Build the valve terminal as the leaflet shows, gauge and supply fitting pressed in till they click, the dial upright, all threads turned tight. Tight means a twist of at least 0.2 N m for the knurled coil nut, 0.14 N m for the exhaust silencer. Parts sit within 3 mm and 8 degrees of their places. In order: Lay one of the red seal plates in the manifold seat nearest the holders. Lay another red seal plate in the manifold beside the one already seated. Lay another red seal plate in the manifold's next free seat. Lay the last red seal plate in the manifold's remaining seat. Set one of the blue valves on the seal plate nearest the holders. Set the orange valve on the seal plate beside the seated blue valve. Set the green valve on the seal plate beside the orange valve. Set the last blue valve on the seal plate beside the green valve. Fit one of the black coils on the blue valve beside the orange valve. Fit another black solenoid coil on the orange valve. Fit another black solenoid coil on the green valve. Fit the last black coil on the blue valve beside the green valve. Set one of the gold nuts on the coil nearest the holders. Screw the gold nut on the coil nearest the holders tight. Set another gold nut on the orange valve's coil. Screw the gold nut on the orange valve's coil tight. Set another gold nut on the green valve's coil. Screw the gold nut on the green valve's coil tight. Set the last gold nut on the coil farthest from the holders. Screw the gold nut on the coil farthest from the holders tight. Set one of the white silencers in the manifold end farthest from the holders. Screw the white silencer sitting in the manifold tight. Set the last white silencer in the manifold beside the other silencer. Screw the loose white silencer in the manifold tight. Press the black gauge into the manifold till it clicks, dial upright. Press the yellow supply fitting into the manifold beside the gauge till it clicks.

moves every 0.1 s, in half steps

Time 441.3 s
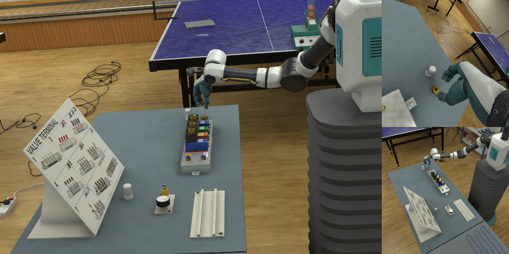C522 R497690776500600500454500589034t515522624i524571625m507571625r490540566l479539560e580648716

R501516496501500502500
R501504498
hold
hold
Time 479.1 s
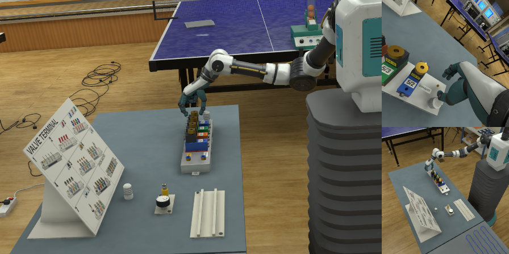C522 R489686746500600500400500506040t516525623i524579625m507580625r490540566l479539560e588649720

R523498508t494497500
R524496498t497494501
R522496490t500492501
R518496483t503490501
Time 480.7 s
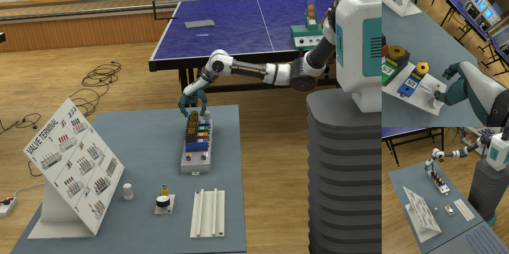C522 R489686745499600499400499506044t525521624i524579625m507580625r490540566l479539560e588649720

R524498512t486495500
R528500503t487490501
R528500495t490485501
R523500484t496482502
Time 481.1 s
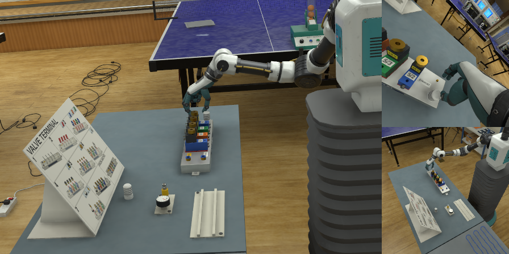C522 R493686748500600500400499506041t507523623i524579625m507580625r490540566l479539560e593648723

R513498478t502485501
R503496479t505490501
R493496481t507495501
R486498485t506499501
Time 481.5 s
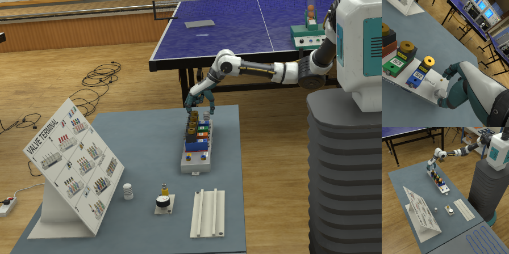C522 R495686744499600500400499506057t509507624i524579625m507580625r490540566l479539560e595649722

R481498491t506503501
R479496497t505507500
R478496504t504512500
R482496511t502516500
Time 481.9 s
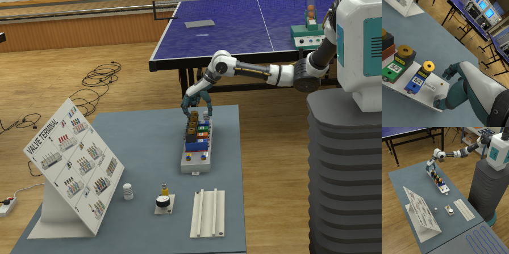C522 R491687743500600500400500506065t517499624i524579625m507580625r490540566l479539560e590650719

R486496516t498519500
R493496521t493521500
R502496524t491520499
R514498523t486513499
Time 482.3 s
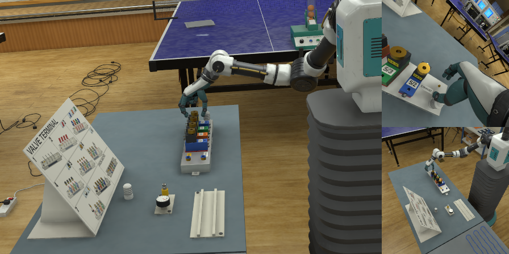C522 R489686745499600499400499506043t526521624i524579625m507580625r490540566l479539560e588649720

R523498515t486504499
R528500503t488496500
R527498493t492491501
R521498484t496487502
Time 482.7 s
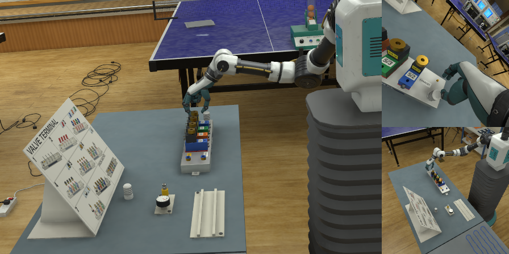C522 R493686747499600500400499506034t508530621i524579625m507580625r490540566l479539560e593648723

R515500479t501483503
R506500478t506482503
R498500476t511483503
R488498480t514489502
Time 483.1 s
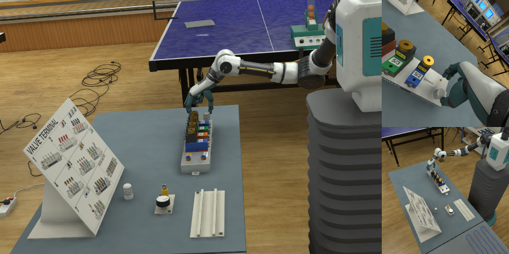C522 R494687744500600500400500505055t505509624i524579625m507580625r490540566l479539560e595649722

R480498487t514498501
R476496494t511505500
R473496499t506509500
R474496511t501511500
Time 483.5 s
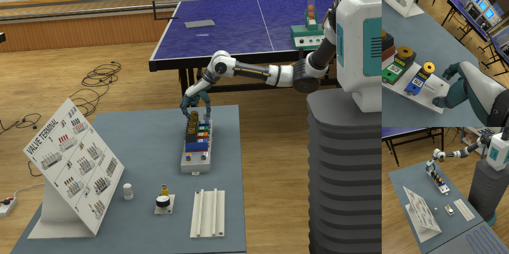C522 R490687742500600500400500506059t522505624i524579625m507580625r490540566l479539560e589650718

R479496520t497511500
R495496528t494508500
R512498530t493505499
R526496520t494501500
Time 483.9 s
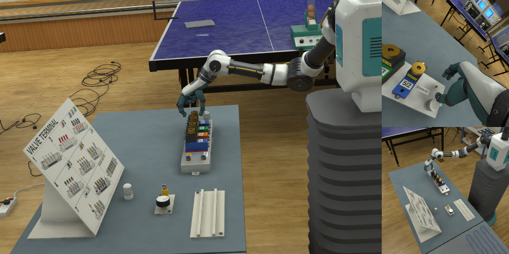C522 R487687747500600500400500506047t520517624i524579625m507580625r490540566l479539560e586648719

R535496505t495499500
R533496491t497496500
R526498481t499494500
R516498475t502493501
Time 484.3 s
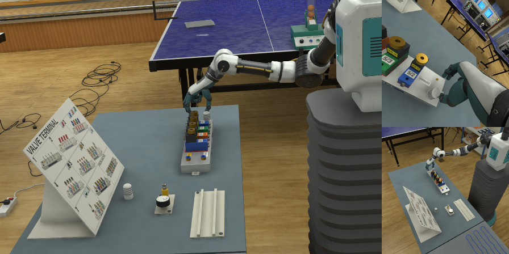C522 R494687748499600500400499505045t509520623i524579625m507580625r490540566l479539560e594647723

R512496474t505493501
R518496474t508495501
R525498479t509499501
R527500493t505501500
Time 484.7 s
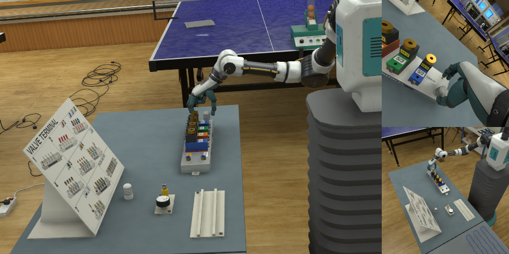C522 R497687743499600500400499505053t515512624i524579625m507580625r490540566l479539560e599648724

R522504504t500502500
R512502505t499502500
hold
Rt499501500
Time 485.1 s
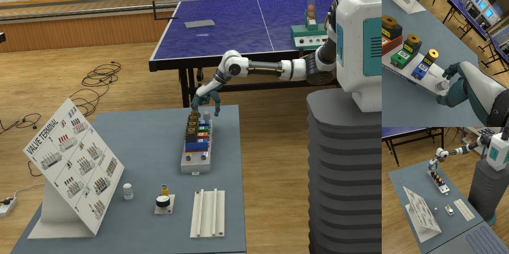C522 R500688744499600500400499506051t516514624i524579625m507580625r490540566l479539560e603646727

hold
hold
hold
R500498500
hold
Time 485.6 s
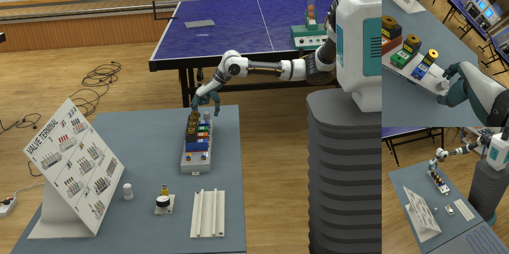C522 R500688744499600500400499506050t515514624i524579625m507580625r490540566l479539560e603646727

hold
hold
R490492501
R480488501
R471490493
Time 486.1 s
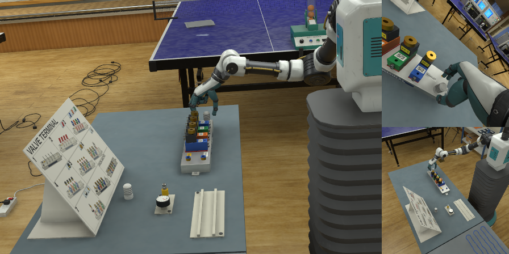C522 R499687745499600500400499505050t515514624i524579625m507580625r490540566l479539560e600647725

R467496486
R471498485
R474496488t501506500
R476496496t502511500
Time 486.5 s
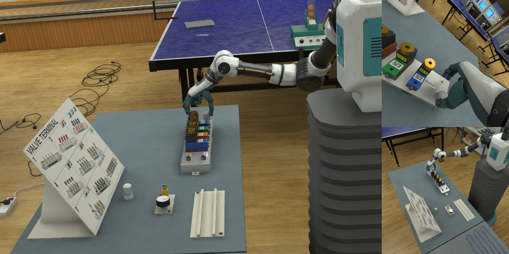C522 R493687743500600500400500506060t513504624i524579625m507580625r490540566l479539560e592650720

R476496504t502516500
R478496512t499519500
R484496519t495522499
R496498524t490520499
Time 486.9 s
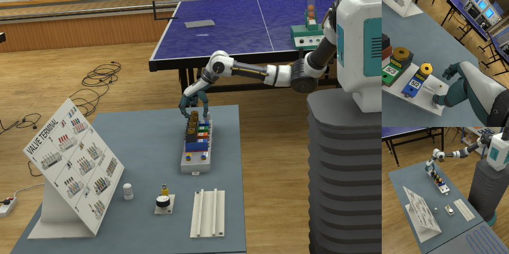C522 R488687744500600499400500506050t525514624i524579625m507580625r490540566l479539560e587650718

R509498525t488512498
R519498516t492503499
R522494504t496498500
R522494496t501491501
